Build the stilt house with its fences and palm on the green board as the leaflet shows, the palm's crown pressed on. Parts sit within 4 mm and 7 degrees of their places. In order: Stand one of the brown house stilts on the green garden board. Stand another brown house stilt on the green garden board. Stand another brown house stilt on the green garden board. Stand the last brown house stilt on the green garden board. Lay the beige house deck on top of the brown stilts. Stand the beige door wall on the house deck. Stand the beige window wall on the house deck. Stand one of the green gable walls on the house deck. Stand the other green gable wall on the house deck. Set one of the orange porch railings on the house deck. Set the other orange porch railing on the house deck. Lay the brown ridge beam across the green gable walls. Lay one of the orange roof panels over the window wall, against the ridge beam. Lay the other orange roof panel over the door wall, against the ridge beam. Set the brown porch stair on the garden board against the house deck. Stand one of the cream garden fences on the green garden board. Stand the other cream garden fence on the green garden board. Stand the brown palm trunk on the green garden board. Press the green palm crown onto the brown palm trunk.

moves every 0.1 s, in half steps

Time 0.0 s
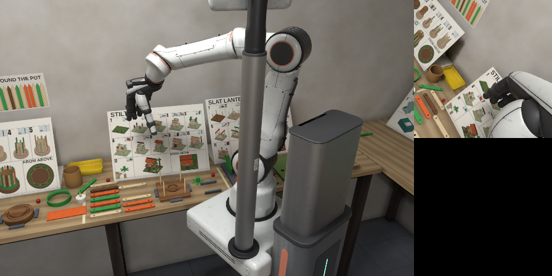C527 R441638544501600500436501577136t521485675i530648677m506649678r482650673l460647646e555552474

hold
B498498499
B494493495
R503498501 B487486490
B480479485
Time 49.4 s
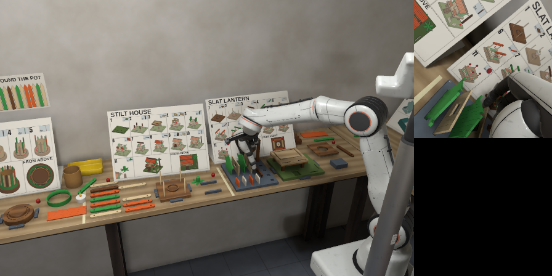C527 R546700583526596507470501596072t521503677i521629678m509562605r486557594l470556584e619604485

Rt500505500i500495500
Rt500505500i500494500
Rt500505500i500494500
Rt500505500i500495500
Rt500505500i500495500
Rt500505500i500495500
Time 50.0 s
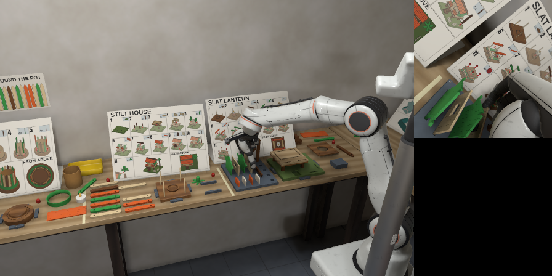C527 R546700583526596507470501596060t521510676i521621678m509562605r486557594l470556584e619604485

Ri500495500r500501499
Rt501512500i501488500m500500496r500501496l500500497
Rt501520499i502480499r500500496l501500496
R503482498500502500500t501521499i502480499m500500495r500500496l501501496
R508456498500504500500t500522498i501478498m500500495r500500496l501501496
R518430492500512500500r500500496
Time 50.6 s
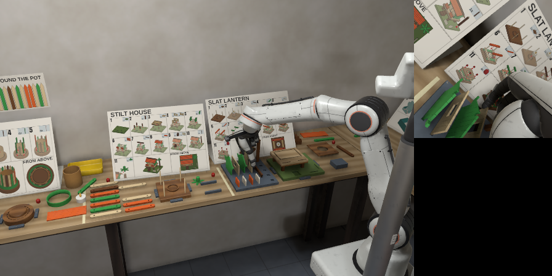C527 R546696583526596507472501596057t521512676i522619678m509562599r486557588l470557580e620603484

R533414486500524500500t501521499m500500496r499501496l500501497
R541408484500532500500m500500496r499501496l500501497
R545408482500536500500
R544420484499536498500m500500496r500501496l500501497
R545438491498536497500m500500496l500501497
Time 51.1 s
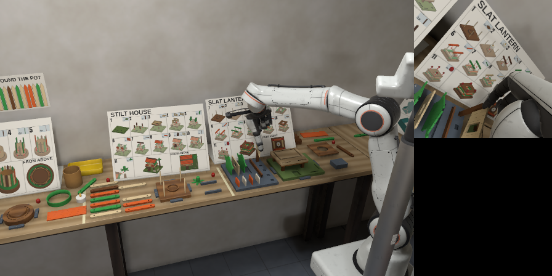C527 R556673579526597501500499600058t521512677i521619678m509562593r486558583l469558575e624600480

R545456495498536497500
R543470499499536498500t501522499m500502497r500502498l500501498
R541480500499538498500
R542486501498538497500
R543492503498536497500
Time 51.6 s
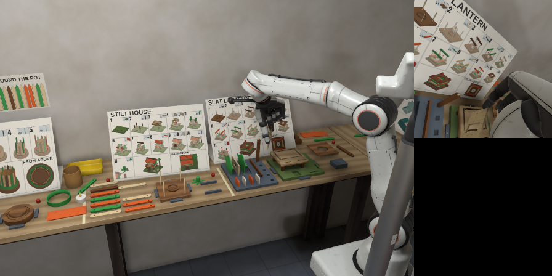C527 R567665578524597491534500594059t521512677i521619678m509564589r486560579l469560572e623601482

R544496505499536498500
R542500506499536498500
R542504506499536498500
R542506506499536498500
R541510507499536498500
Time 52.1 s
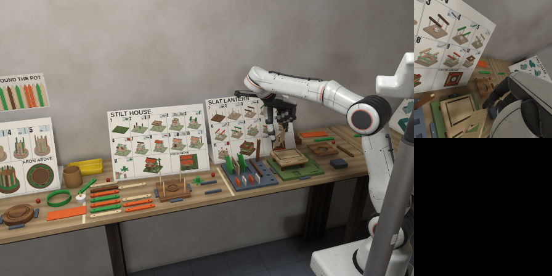C527 R578665579520597484563500577059t521512677i521619678m509564589r486560579l469560572e621603487

R541516511498536497500
R540522514498536497500
R539530517499536498500
R538538518499536498500
R537546521499536498500
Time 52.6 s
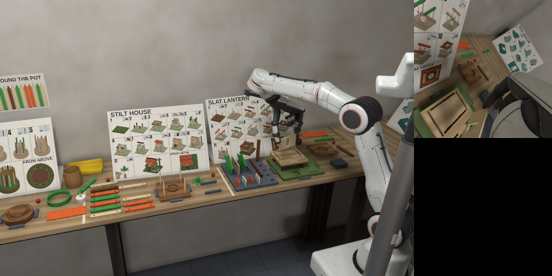C527 R588672582514596477586500551059t521512677i521619678m509564589r486560579l469560572e619607495

R536552523500536500500
R530550520500528500500
R521542513500518500500
R513528507500510500500
R505514502500504500500
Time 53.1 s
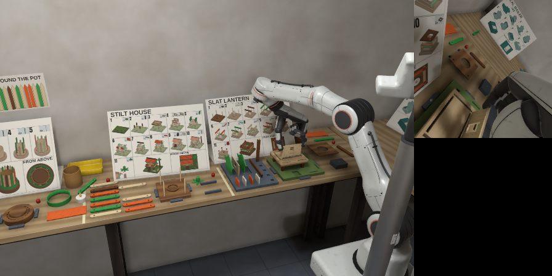C527 R594685587508596474595500530059t521512677i521619678m509564589r486560579l469560572e617612504

hold
R502498499500500500500
hold
hold
R503500498
R503502498
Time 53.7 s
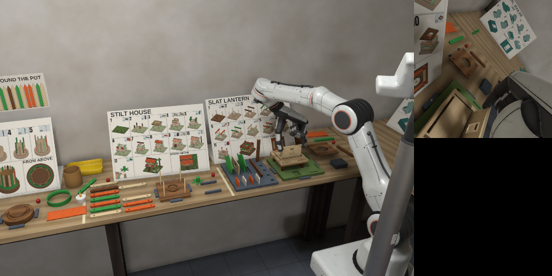C527 R594685587508596474596500529059t521512677i521619678m509564589r486560579l469560572e617612504

R502504499
R502512499
R502518499
R502512499
R502504499
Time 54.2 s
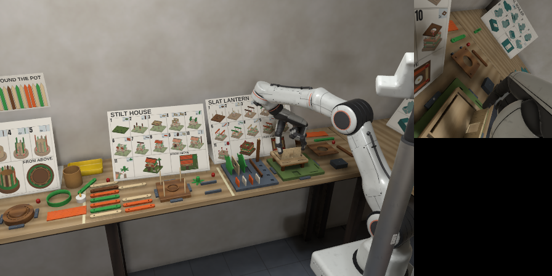C527 R594688587508596474596500530059t521512677i521619678m509564589r486560579l469560572e617613504

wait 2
Rt501511500i501489500
Rt501500500i500500501
Rt500499500i500501500
Rt500499500i500501500
Rt500498500i500501500
Rt500498500i500502500
Rt500492500i500509500m500498506r500500504l501498505
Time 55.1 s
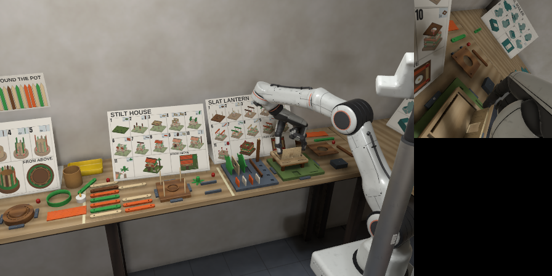C527 R594689587508596474596500530063t521509677i521622678m509564589r486560579l469560572e617613504

Rt500491500i500511500m500497510r500498505l500498504
Rm500498512r500498510l501497508
Ri501503500m500500509r500498507l500499505
Rm500501506r499500505l500500504
R502496499r500500503l501500502
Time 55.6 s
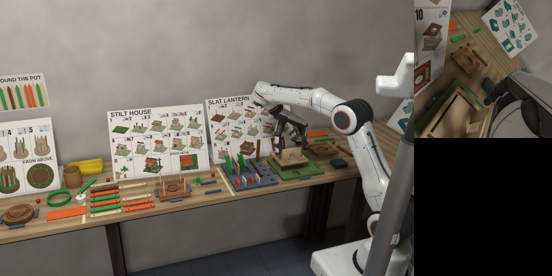C527 R594689587508596474596500530076t521500677i521633678m509562603r486558590l469557580e617613504

R501484497500498500500m500500502r500500503l501500502
R497462495500494500500l501500502
R486452487500486500500r500499502l500500502
R468456477503474501500l500499502
R458466471503466501500
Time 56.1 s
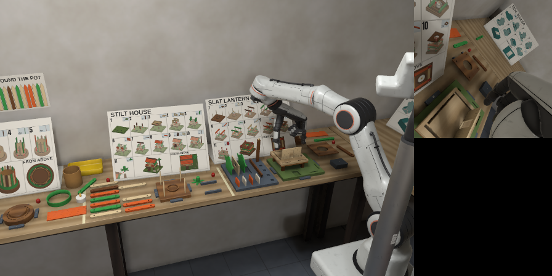C527 R590680585511597476592500540076t521500677i522633678m509562605r486557593l469556584e617610500

R457470469500466500500l501499501
R457474473500466500500
R458478478501466502500
R456482479501464502500
R455488482501464502500
